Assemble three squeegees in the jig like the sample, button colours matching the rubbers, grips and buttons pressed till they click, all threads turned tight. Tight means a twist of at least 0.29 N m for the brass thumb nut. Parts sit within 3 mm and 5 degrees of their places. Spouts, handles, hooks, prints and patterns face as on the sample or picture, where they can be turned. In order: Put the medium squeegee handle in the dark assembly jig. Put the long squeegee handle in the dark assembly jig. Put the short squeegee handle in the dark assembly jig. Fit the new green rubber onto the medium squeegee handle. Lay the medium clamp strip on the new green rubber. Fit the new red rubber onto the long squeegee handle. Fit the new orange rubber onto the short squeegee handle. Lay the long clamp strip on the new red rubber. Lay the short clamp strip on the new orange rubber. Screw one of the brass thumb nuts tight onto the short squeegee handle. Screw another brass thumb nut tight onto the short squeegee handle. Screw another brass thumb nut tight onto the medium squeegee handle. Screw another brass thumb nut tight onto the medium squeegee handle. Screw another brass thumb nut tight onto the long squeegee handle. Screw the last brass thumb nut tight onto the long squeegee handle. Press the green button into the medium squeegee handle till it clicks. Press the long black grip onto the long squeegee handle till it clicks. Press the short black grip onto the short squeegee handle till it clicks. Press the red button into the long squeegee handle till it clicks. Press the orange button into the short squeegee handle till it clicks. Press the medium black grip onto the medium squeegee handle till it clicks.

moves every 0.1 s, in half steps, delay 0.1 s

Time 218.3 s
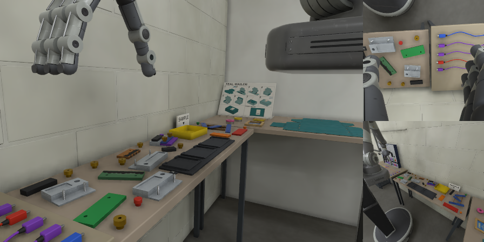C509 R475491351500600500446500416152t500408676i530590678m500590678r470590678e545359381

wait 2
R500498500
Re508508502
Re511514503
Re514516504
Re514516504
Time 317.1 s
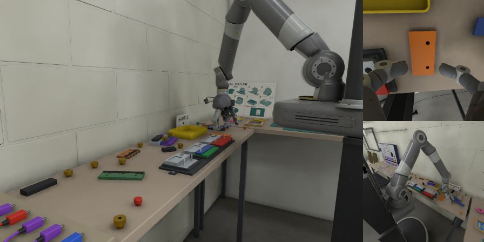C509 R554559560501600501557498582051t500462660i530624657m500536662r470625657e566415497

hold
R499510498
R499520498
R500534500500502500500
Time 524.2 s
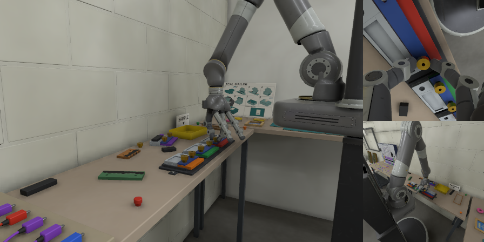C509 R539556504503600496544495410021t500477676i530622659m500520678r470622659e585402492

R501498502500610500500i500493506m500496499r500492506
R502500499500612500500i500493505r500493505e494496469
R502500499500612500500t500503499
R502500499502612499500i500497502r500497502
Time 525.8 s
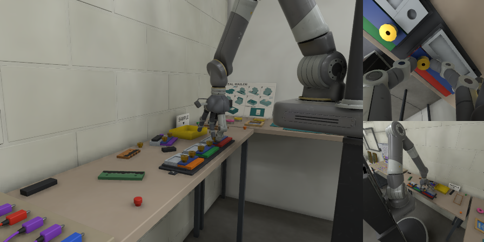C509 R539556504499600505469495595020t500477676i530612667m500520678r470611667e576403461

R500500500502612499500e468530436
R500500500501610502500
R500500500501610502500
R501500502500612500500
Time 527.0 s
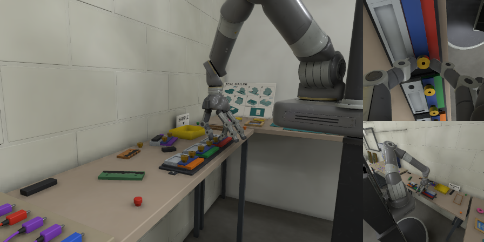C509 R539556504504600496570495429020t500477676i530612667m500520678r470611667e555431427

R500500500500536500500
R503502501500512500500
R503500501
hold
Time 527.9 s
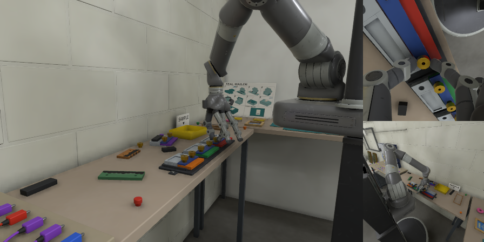C509 R539556504503600496554495416021t500477676i530610668m500521679r470611667e553435424

R500502500500434500500t500496500m500504500
R498500501500416500500t500496500m500504500
R500498500500406500500i500505496r500506496
R502498499500406500500i500509494r500510493
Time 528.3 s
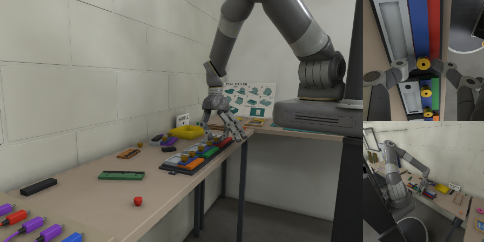C509 R539556504505600497587495451029t500473676i530612667m500525678r470611667e556429429

R502500499500406500500i500510493r500510492
R500500500500406500500i500507495r500507494
R498498501500406500500i500503497r500505496
R500498500500406500500i500502498
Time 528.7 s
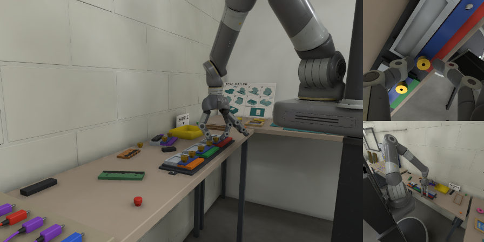C509 R539556504505600501599495513032t500471676i530622660m500526678r470620661e562419437

R500500500500420500500i500503497
R500500500500438500500i500505496
R502500499500458500500
R502500499500476500500i500503498
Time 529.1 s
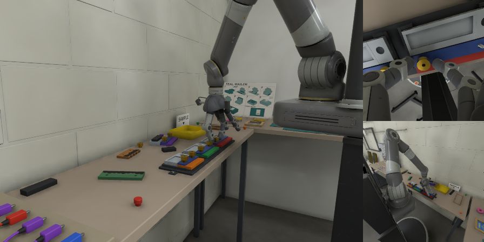C509 R539556504504600504566495575032t500471676i530622659m500527678r470625657e567411445

R500500500500488500500
hold
hold
hold
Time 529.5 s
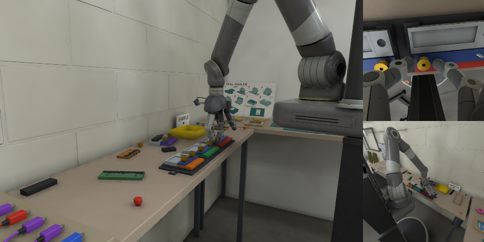C509 R539556504503600504556495582032t500471676i530624658m500527678r470625657e568410447

R503498501
hold
R503500501
hold
hold
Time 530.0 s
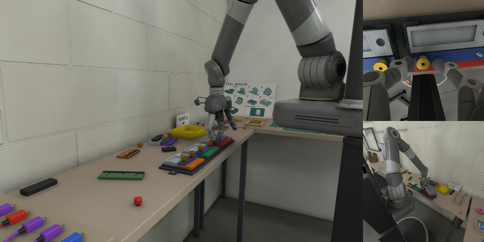C509 R540556504503600504557495582032t500471676i530624658m500527678r470625657e568410447

hold
Rt500509500m500491500
Rt500504499i500501499m500494498
Rt500513496i500498502m500481493r500497502
Rt500501500i500501499m500495500r500500499
Rt500507498i500501499m500491497r500500499
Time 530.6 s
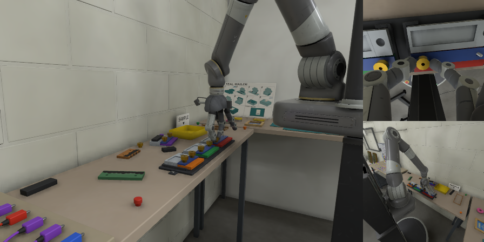C509 R540556504503600504557495582020t500476675i530623659m500519677r470624658e568410447

Rt500518493i500498502m500475489r500495504
R500500500500498500500t500528487i500494505m500462478
Rt500528487i500491507m500461478r500492506
Ri500492506m500461478r500492506
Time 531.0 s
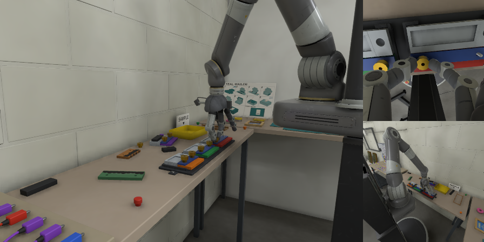C509 R540556504503600504556495582017t500478675i530619662m500518677r470619661e568410447

R500498500i500494504r500492505
Rr500492505
Ri500500499r500492505
Ri500502498r500493504
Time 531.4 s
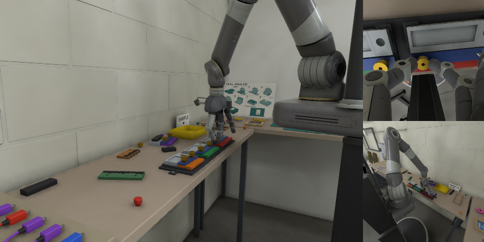C509 R540556504503600504556495583016t500478675i530607671m500518677r470611667e568410447

R500498500500504500500r500493504
R500500500500512500500r500493504
R500500500500522500500
R500498500500534500500r500495503
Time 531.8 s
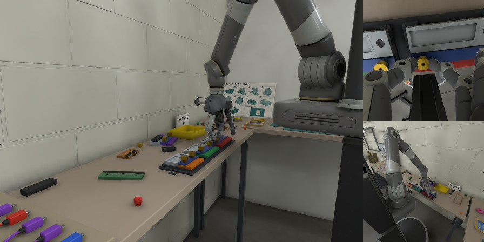C509 R540556504503600504560495580016t500478675i530602674m500518677r470601672e568411446

R500500500500550500500r500495503
R500500500500564500500
R502498499502560499500
R503498501500546500500
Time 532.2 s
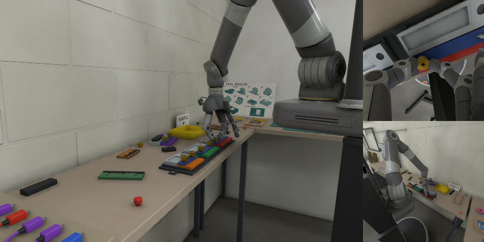C509 R539556504505600503584495553016t500478675i530602674m500518677r470596676e565414441

R503500501500532500500
R501500502500522500500
R500498500500512500500
hold
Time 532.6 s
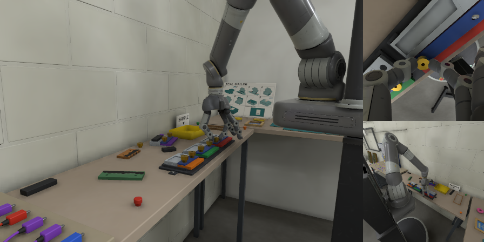C509 R540556504505600502595494529016t500478675i530602674m500518677r470595676e563418438

R501500502500502500500
hold
hold
R502498499500508500500
R502498499500518500500
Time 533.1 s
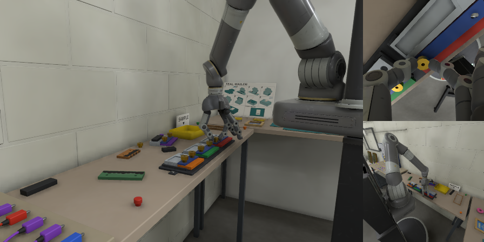C509 R539556504505600501596494528016t500478675i530602674m500518677r470595676e562418438

R503500501500532500500
R501500502500548500500
R501498502500574500500
R501498502502592499500
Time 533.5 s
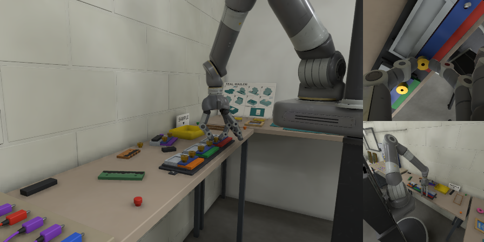C509 R540556504506600500600494505016t500478675i530602674m500518677r470595676e561421435

R503500501502576499500
R503500501500548500500
R503498501500530500500
R503498501500520500500
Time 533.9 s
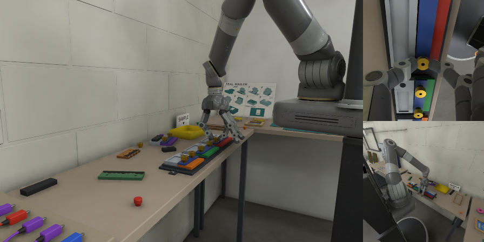C509 R539556504505600498589494455016t500478675i530602674m500518677r470595676e557428429

R503500501500512500500
hold
hold
Rt500521491i500505497m500469485
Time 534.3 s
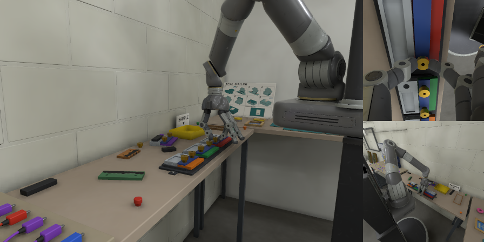C509 R539556504505600497586494449016t500478675i530602674m500518677r470595676e556429429

Rt500507497i500502499m500489496
Rt500499500i500501500m500501500
Rt500498500i500499501m500502500
Rt500497500m500503500
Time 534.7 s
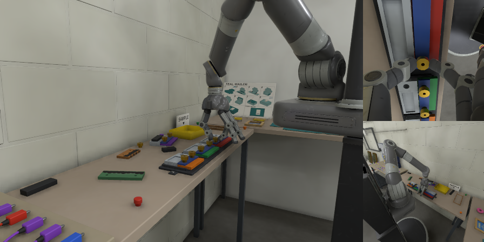C509 R539556504505600497585494448019t500477675i530603673m500519677r470595676e556429429

Rt500497500m500503500
Rt500497500i500504497m500504500r500505497
Rm500503500
Rt500499500i500509494r500512494
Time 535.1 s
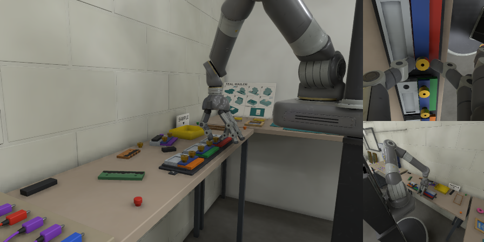C509 R540556504505600497585494447027t500473675i530601675m500523677r470597675e556429428

Ri500515490m500502500r500515492
Ri500520486r500516490
Rt500499501m500502501r500515489
Ri500507494r500512491
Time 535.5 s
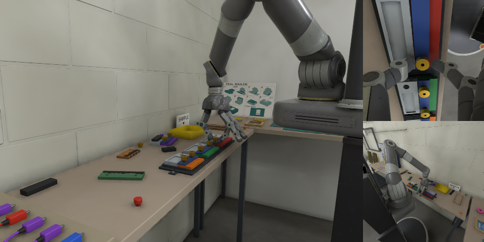C509 R540556504505600497585494447030t500472675i530615666m500526677r470614666e556429428

R500498500t500498500i500505495m500502500r500508493
R500488500i500506495m500501500r500504496
R500476500500498500500t500499500r500502498
R496472500499486503500
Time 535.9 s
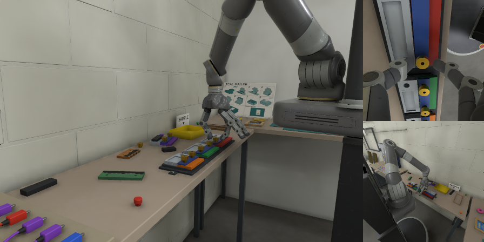C509 R540554504505600497585494447033t500471676i530623658m500527678r470623658e557428428

R489472502499468503500
R479480500499446503500
R474490499498430504500
R471496498498420504500
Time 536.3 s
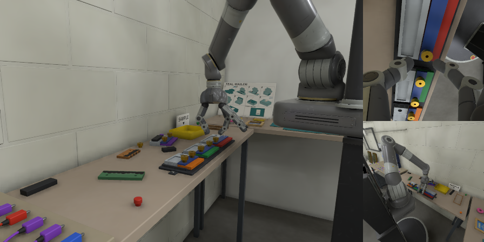C509 R537549504504600498595496469034t500470676i530625657m500527678r470625657e562422431

R469498499499416505500
R468498500499414505500
R468500500499414505500
R468500500499414505500
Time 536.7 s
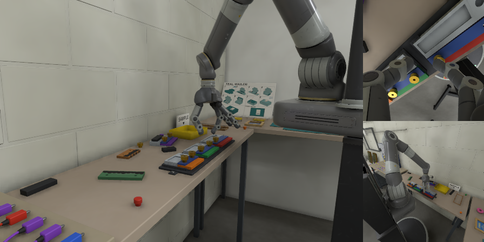C509 R530549504502600498595499533034t500470676i530625657m500527678r470625657e565414440

R469500499501414506500e509484536
R469500499501414506500
R468500497500414504500
R469498499501414506500
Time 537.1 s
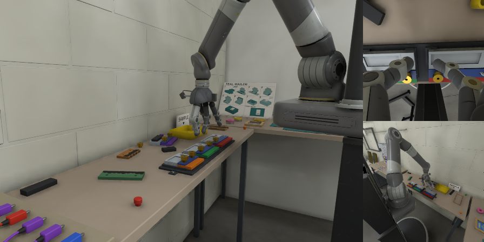C509 R522549504499600498546502589034t500470676i530625657m500527678r470625657e567410449

R468498500501414506500
R469500499503414505500
R467500498503414505500
R468500497505416504500
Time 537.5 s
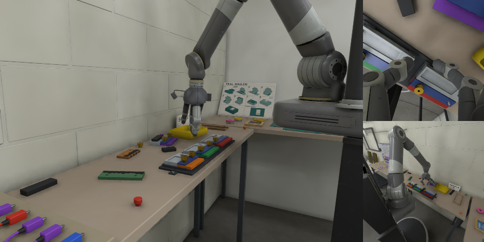C509 R515549503496600498481501598034t500470676i530625657m500527678r470625657e568408458

R469500499506416506500e498498524
R469500499505414504500e499500526
R468500500505414504500e498500529
R470500501506414506500e498500529
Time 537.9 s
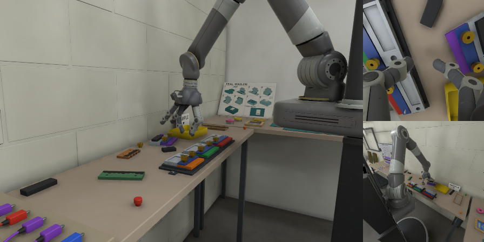C509 R508549503494600499424496565034t500470676i530625657m500527678r470625657e568408464

R469500499506414506500
R469500499507414505500
R468500500507416505500
R469500499509416504500
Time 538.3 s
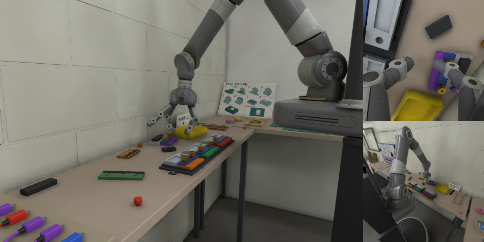C509 R501549503491600499400491504034t500470676i530625657m500527678r470625657e567408471

R469500499509414504500
R469500499509414504500
R468498500510416506500
R462498499510418506500
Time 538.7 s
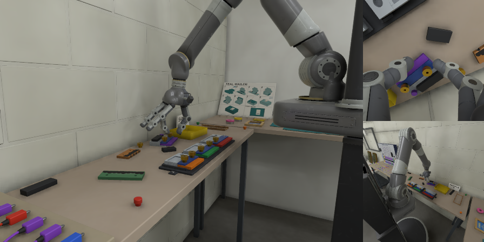C509 R494549503489599499420490441034t500470676i530625657m500527678r470625657e566410477

R455500498509422504500e486514520
R439502498508436502500
R422502496506456503500
R404502497504476502500
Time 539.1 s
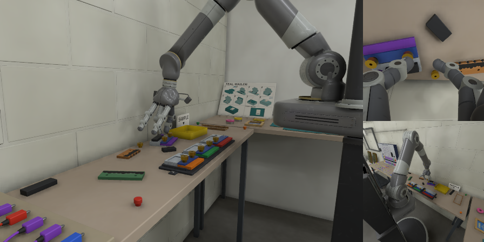C509 R484549503487599499458494409034t500470676i530625657m500527678r470625657e562413482

R398506499
R415518496
R440530495501500502500
R469530499
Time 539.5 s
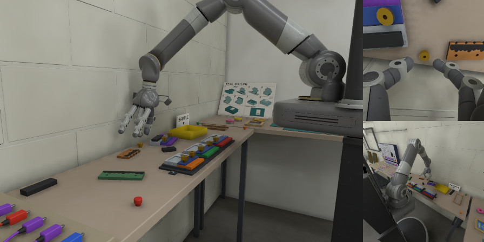C509 R462552502487599499469495405034t500470676i530625657m500527678r470625657e551425483

R491526501
R501516502
hold
hold
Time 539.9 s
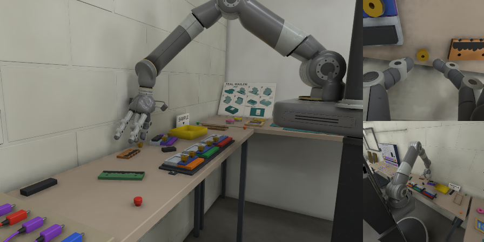C509 R459557502486599500469495405034t500470676i530625657m500527678r470625657e547430484

hold
R503510498
R505522497
R505526497
R502524499
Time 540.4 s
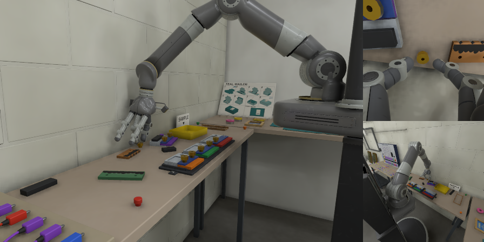C509 R460559502486599500469495405034t500470676i530625657m500527678r470625657e546430484

R500514500
hold
hold
hold
Rt500504500m500496500
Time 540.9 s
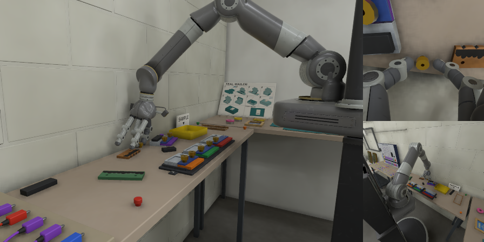C509 R460562501486599500469495405034t500470676i530625657m500527678r470625657e545432484

Rt500505500m500495500
Rt500505500m500495500
Rt500505500m500495500
Rt500505500m500495500
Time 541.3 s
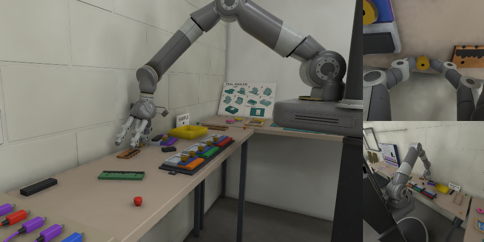C509 R460562501486599500469495405025t500475676i530625657m500523678r470625657e545432484

Rt500503499i500499501m500496499r500498502
Rt500503499i500496503m500496499r500494505
Rt500504499i500495505m500495498r500493506
R501498502i500495504r500492506
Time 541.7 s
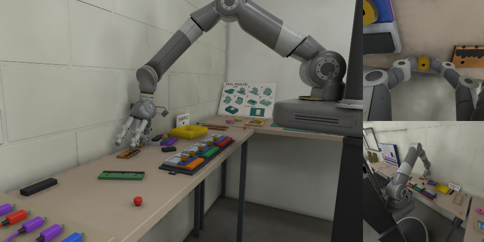C509 R460562501486599500469495405020t500477676i530622660m500520678r470621660e545432484

R501488502i500493505r500492506
R503472501t500503499i500494505
R511450503500498500500i500494505r500496503
R525436507500494500500
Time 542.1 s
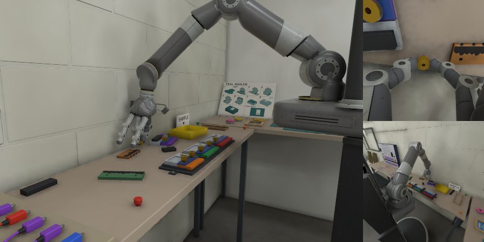C509 R460558502485599500469495405020t500477676i530615665m500520678r470613666e546430484

R550440515499490498500i500500499r500498501
R576454523499488498500e558444508
R598474529499484498500i500501499
R611490533499480498500i500498502
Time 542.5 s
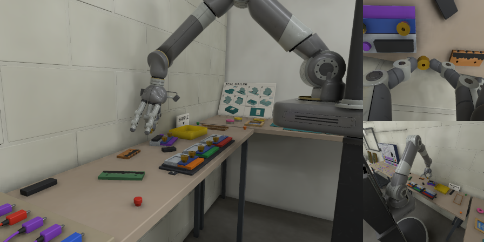C509 R473546506485599499477495403020t500477676i530613666m500520678r470610668e557419485

R617498535499480498500
R617500535499480498500
R617500535499480498500i500500499
R617500535499480498500
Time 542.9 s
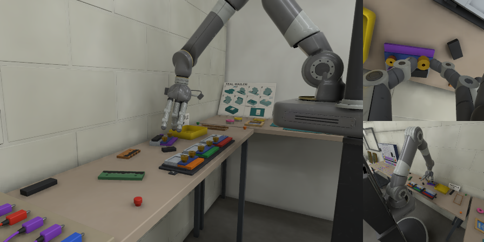C509 R499546513486599496493495400020t500477676i530611668m500520678r470610668e572408491

R617500535499480498500i500500499
R615498536499480498500
R615498536499480498500
R615500536499480498500
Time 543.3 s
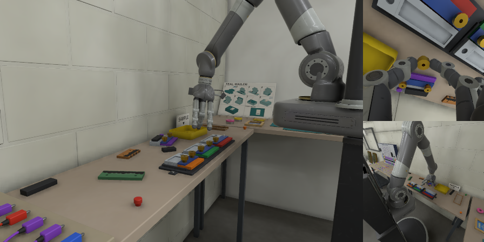C509 R525546520487599494508495400020t500477676i530611667m500520678r470610668e588402495

R608502532500482500500e548484500
R599504531500484500500
R576510523501488497500
R551516517501492497500e522502518
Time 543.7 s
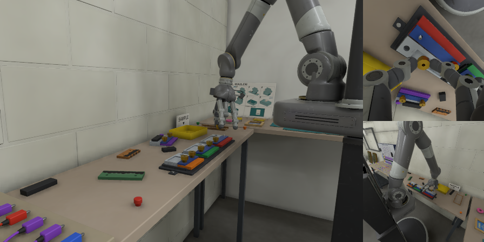C509 R546546527487599492520495402020t500477676i530611667m500520678r470610668e600398496

R526520508499494498500e512506525
R508520502e500508523
Re495504512
R497502499
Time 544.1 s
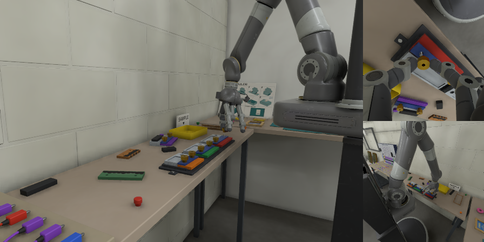C509 R553551529488599491525494403020t500477676i530611667m500520678r470610668e603399500

hold
R500500500
hold
R500506504
R500510507e500506516
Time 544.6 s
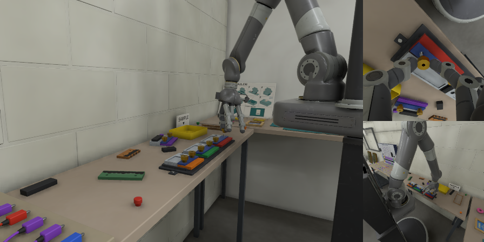C509 R553551529488599491525494403020t500477676i530611667m500520678r470610668e602399501

R499510505e503506517
R501508502e503504514
R502508499e503504512
R500508500e503504512
